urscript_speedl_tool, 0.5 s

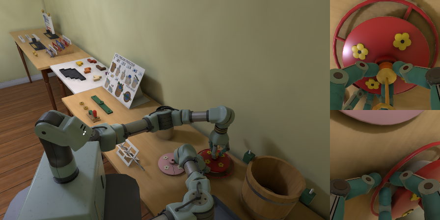R 201 848 733, 43 82 37, 62 -57 54, 14, tips 0 -15 147, 14 8 147, -13 8 147. L 275 792 793, 0 100 0, 100 0 -4, 22, tips 0 20 146, 14 -9 145, -18 -6 146. Base. Camera 869, 1 56 83, 100 -2 0

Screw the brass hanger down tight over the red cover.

speedl(in_tool([0.000, 0.000, 0.000, 0.00, 0.00, 0.00]), a=5) # right
rq_move(223) # right
set_thumb([0.000, -0.013, 0.001]) # right
set_index([0.008, 0.007, 0.001]) # right
set_middle([-0.010, 0.004, 0.000]) # right
speedl(in_tool([0.000, 0.000, -0.002, 0.00, -0.01, -0.37]), a=5) # left
rq_move(213) # left
set_thumb([0.002, 0.037, 0.016]) # left
set_index([0.023, -0.034, 0.017]) # left
set_middle([-0.047, -0.014, 0.024]) # left
set_base([0.000, 0.000, 0.000])
